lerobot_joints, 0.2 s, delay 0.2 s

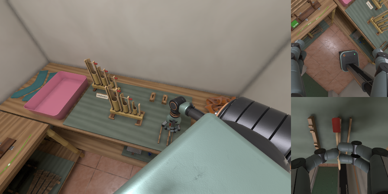R joints -15 34 89 45 -83 136, 295 -395 71, -14 18 -97, -75 -66 -2, 0, tips 0 -10 129, 12 5 130, -12 6 130. L joints 34 113 113 -54 87 -74, 387 398 720, 39 -19 -90, -16 -98 14, 126, tips 0 75 145, 12 -74 147, -12 -74 147. Torso joints 902. Base. Head -38 52. Camera 111 -46 877, 49 -38 -78, -61 -79 0
{"right_j1.pos": -15.1, "right_j2.pos": 34.3, "right_j3.pos": 89.4, "right_j4.pos": 44.9, "right_j5.pos": -82.7, "right_j6.pos": 136.1, "right_grip.pos": 0, "right_thumb_x.pos": 0.0, "right_thumb_y.pos": -10.2, "right_thumb_z.pos": 128.9, "right_index_x.pos": 11.5, "right_index_y.pos": 5.4, "right_index_z.pos": 130.4, "right_middle_x.pos": -11.5, "right_middle_y.pos": 5.6, "right_middle_z.pos": 130.3, "left_j1.pos": 34.3, "left_j2.pos": 113.5, "left_j3.pos": 113.3, "left_j4.pos": -54.1, "left_j5.pos": 87.1, "left_j6.pos": -74.2, "left_grip.pos": 100, "left_thumb_x.pos": 0.0, "left_thumb_y.pos": 75.2, "left_thumb_z.pos": 145.4, "left_index_x.pos": 11.5, "left_index_y.pos": -74.1, "left_index_z.pos": 146.5, "left_middle_x.pos": -11.5, "left_middle_y.pos": -74.1, "left_middle_z.pos": 146.5, "t1.pos": 901.9, "forward.pos": 0.0, "left.pos": 0.0, "turn_left.pos": 0.0, "pan.pos": -37.8, "tilt.pos": 51.6}

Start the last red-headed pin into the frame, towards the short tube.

{"right_j1.pos": -11.1, "right_j2.pos": 29.1, "right_j3.pos": 91.1, "right_j4.pos": 32.3, "right_j5.pos": -91.6, "right_j6.pos": 106.1, "right_grip.pos": 0, "right_thumb_x.pos": 0.0, "right_thumb_y.pos": -9.1, "right_thumb_z.pos": 128.3, "right_index_x.pos": 11.5, "right_index_y.pos": 4.1, "right_index_z.pos": 129.6, "right_middle_x.pos": -11.5, "right_middle_y.pos": 4.6, "right_middle_z.pos": 129.6, "left_j1.pos": 34.3, "left_j2.pos": 113.5, "left_j3.pos": 113.3, "left_j4.pos": -54.1, "left_j5.pos": 87.0, "left_j6.pos": -74.2, "left_grip.pos": 100, "left_thumb_x.pos": 0.0, "left_thumb_y.pos": 75.2, "left_thumb_z.pos": 145.4, "left_index_x.pos": 11.5, "left_index_y.pos": -74.1, "left_index_z.pos": 146.5, "left_middle_x.pos": -11.5, "left_middle_y.pos": -74.1, "left_middle_z.pos": 146.5, "t1.pos": 901.9, "forward.pos": -0.2, "left.pos": -0.1, "turn_left.pos": 0.0, "pan.pos": -37.8, "tilt.pos": 51.6}
